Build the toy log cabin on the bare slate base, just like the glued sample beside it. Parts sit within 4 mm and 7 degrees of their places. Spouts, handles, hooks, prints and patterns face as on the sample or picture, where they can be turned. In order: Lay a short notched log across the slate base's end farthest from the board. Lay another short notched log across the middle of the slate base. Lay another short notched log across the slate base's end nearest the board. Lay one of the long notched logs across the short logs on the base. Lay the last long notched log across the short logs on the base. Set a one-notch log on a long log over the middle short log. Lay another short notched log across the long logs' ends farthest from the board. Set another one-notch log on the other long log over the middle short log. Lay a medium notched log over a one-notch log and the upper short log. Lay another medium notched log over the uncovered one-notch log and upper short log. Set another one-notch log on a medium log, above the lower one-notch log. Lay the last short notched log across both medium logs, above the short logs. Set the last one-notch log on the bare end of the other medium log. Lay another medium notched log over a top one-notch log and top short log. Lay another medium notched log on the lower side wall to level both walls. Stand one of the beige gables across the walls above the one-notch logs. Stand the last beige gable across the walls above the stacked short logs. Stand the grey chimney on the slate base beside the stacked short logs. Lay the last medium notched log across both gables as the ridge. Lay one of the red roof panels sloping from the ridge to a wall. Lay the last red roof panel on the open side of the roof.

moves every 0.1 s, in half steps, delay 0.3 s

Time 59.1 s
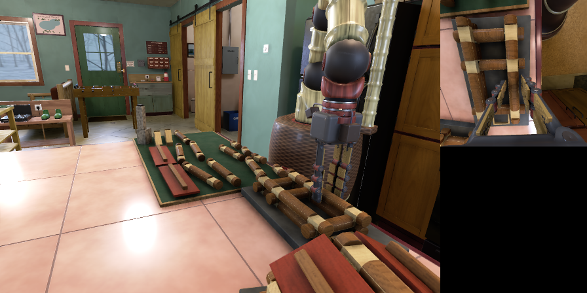C517 R556567385500600499594500535036e577429462

R484454557500526500500
R478462575500534500500
R475476581500538500500
R474486582502540499500
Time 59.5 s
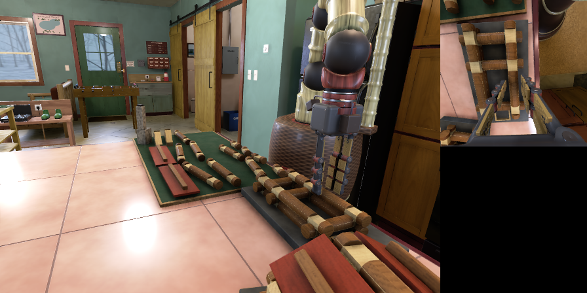C517 R556561387500600499595500532036e578426466

R474490582502540499500
R475494581502538499500
R476496583501538502500
R475498584501540502500
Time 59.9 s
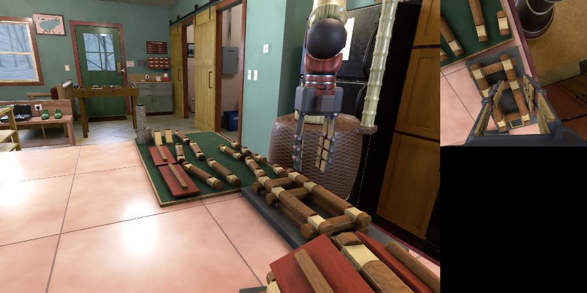C517 R550555403500600498600500505053e578418479

R474498582502540499500
R474502582502538499500
R474506582503538501500
R476508583503538501500
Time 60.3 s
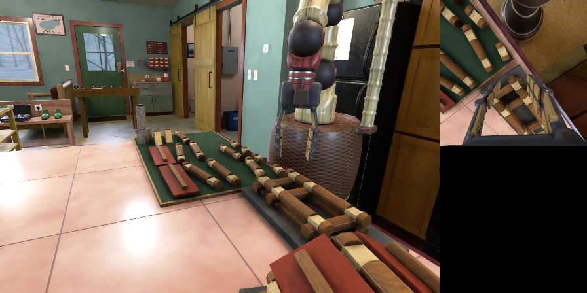C517 R545554420500600498597500476066e578414490

R475508581501538502500
R474510582501538502500
R474514582500540500500
R475520581502540499500
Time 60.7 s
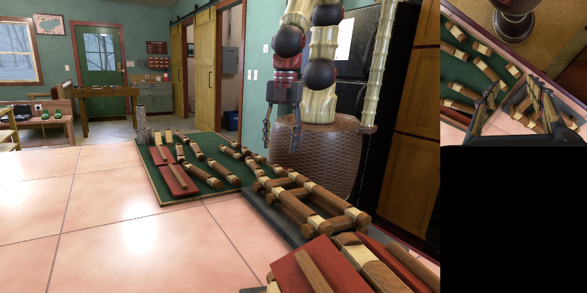C517 R539554437500600499586499449066e578411500

R476524579503536501500
R479532568503530501500
R483536553501524502500
R492532533501514502500
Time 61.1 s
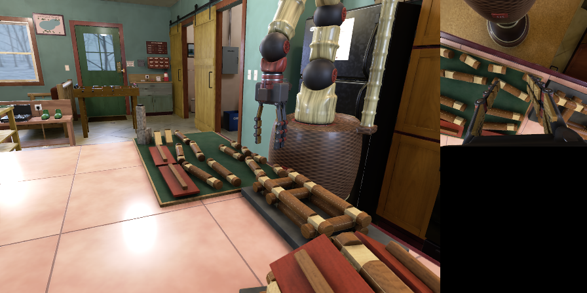C517 R533557454500600498568498427066e578410507

R497522514501506502500
R500514504
R501510502
hold
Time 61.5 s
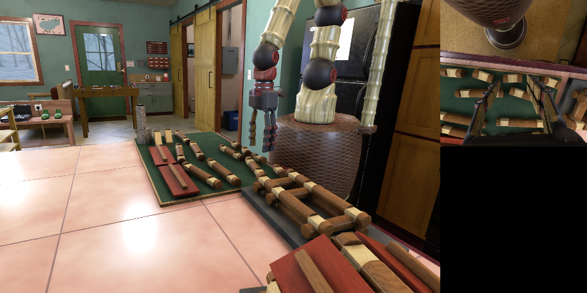C517 R530564465500600499554499416066e575412508

R499502503
hold
hold
R499512503
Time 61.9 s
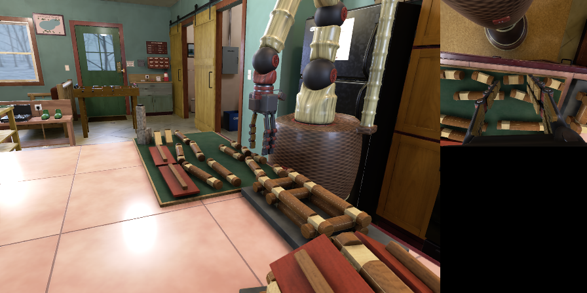C517 R530566466500600499553500415066e574412507

R499524503
R501534502
R501536502500502500460
R502530503500502500460
R499518503498500501460
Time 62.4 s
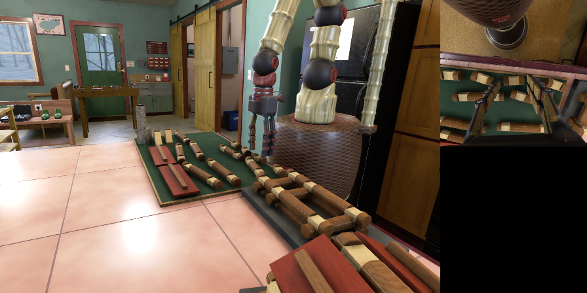C517 R530568466500600499553500415066e572413506

R500508504
R502504503500500500460
R502502503500500500460
R499502503500500500490
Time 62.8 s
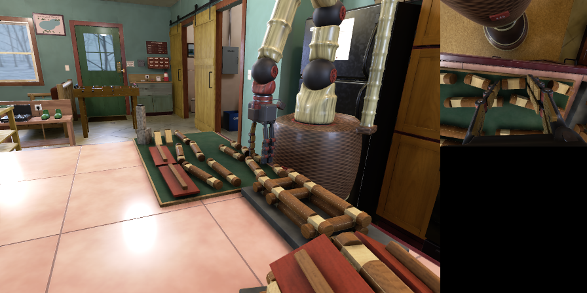C517 R529574465500600499553500415063e568416502

R499502503500500500490
R499502503500500500490
hold
hold
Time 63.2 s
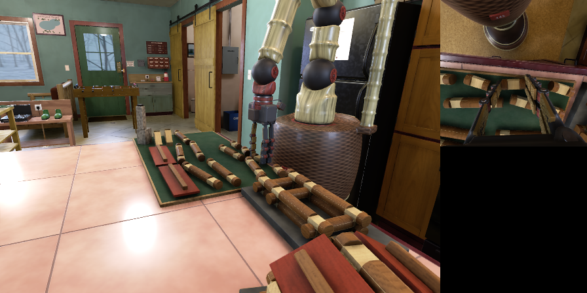C517 R530574466499600499553500415055e568416502

hold
hold
hold
hold
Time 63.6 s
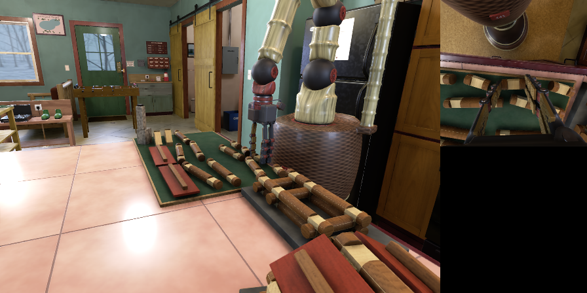C517 R529574466500600499553500415054e568416502

R501504502
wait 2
R501488502
R502472499500498500500
R508452479500486500500
R516444457500474500500
R520450441500466500500
R520462433499462498500
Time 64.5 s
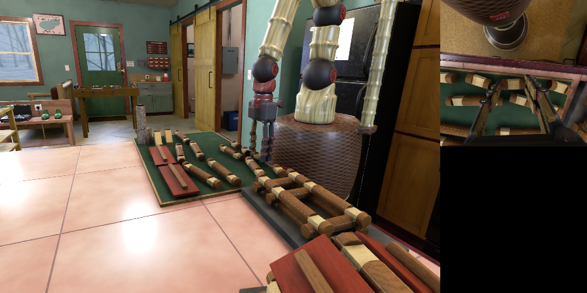C517 R530571465499600499553500415054e570415504

R519470432499460498500
R519474432497460499500
R521480432497462499500
R523482434497462499500
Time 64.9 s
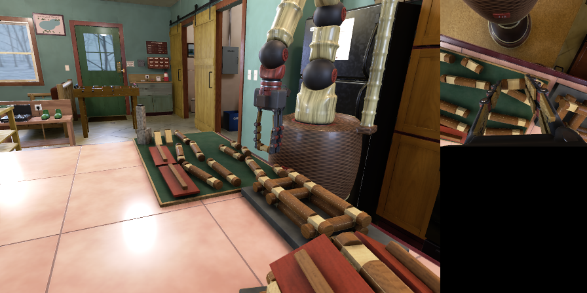C517 R534561454499600500571500430054e576412504

R523484434497462499500
R521486435497460499500
R520488433497460499500
R520490433498462501500
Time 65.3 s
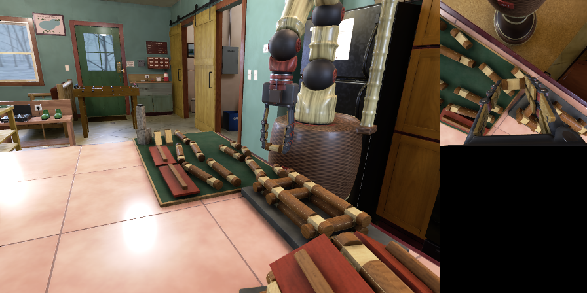C517 R538556439499600499588500453054e578412500

R523492434498462501500
R523494434499460498500
R523496434499460498500
R521498435497462499500
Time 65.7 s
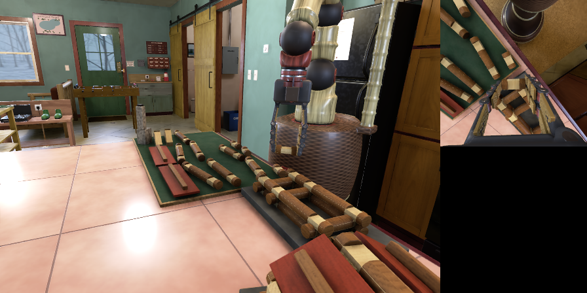C517 R543553424499600498598500480054e578413493

R521504435497462499500
R520510438497464499500
R518520446497468499500
R512526459497474499500
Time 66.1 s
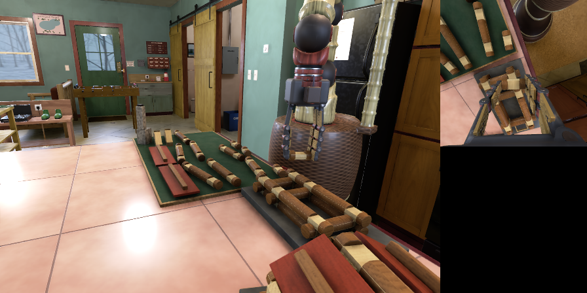C517 R548552409500600498600500509054e578416485

R508524479497486499500
R503520493498494501500
R502514503
R500508504
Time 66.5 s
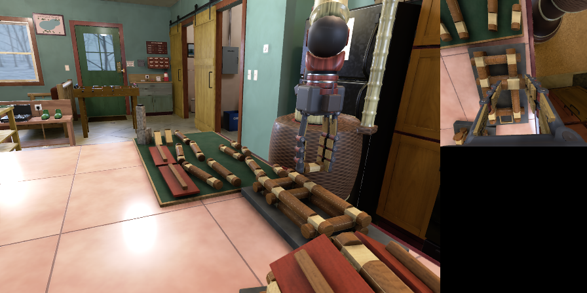C517 R551555397501600498595500532054e577420475

hold
hold
R499508503
R499514503
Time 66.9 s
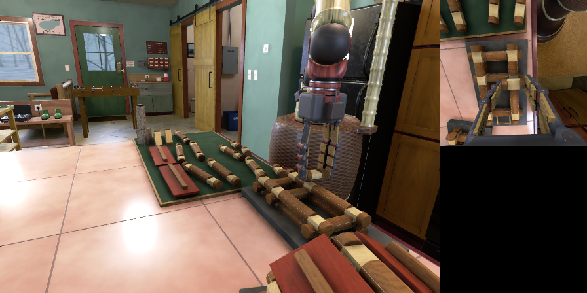C517 R552558396500600497594501535054e577422473

R500520504503500501500
R499520503
R501520502
R501514502
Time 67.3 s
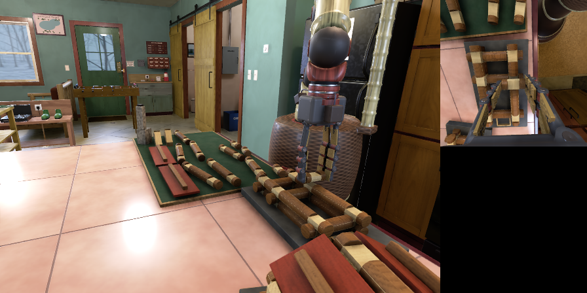C517 R552560396500600498594500535054e577423472

R500508504
R500506504
hold
hold
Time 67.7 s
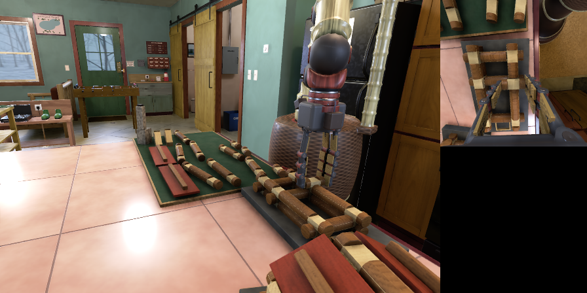C517 R552563396500600499594500535054e576424470

R499506503500500500512
hold
hold
hold
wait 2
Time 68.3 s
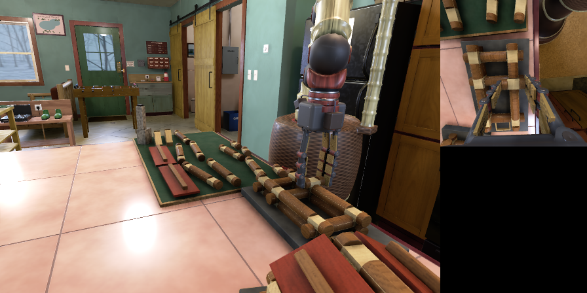C517 R552563396500600499594500535054e576424470

hold
hold
hold
hold
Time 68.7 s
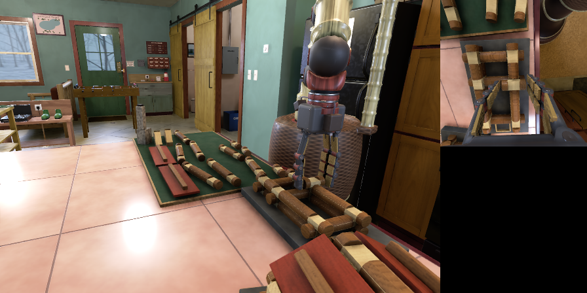C517 R552564396500600499594500535066e576425470

hold
hold
hold
R500498504
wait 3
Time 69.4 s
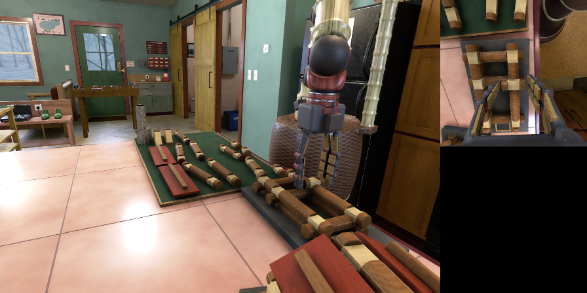C517 R552564396500600499594500535066e576425470

R501488502
R499472503500500500472
R498448508
R492434521500502500500
R476442548500504500500
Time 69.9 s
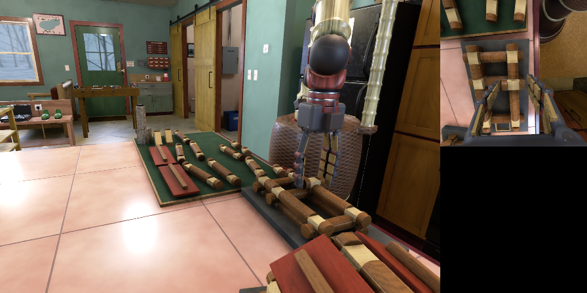C517 R552563396500600499594500535066e576424470

R461464577500508500500
R450484590502508499500
R448494591502508499500
R448504591503510501500
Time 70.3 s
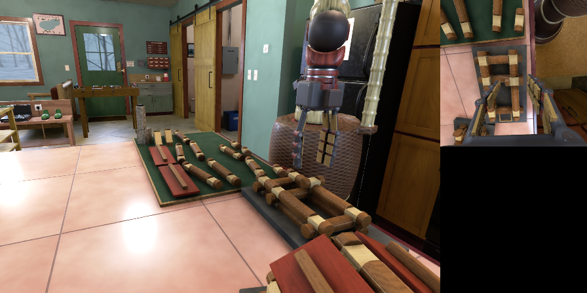C517 R550551400500600498594501534064e578418479

R450512590501510502500
R450520590501508502500
R452526589501508502500
R455538582503508501500
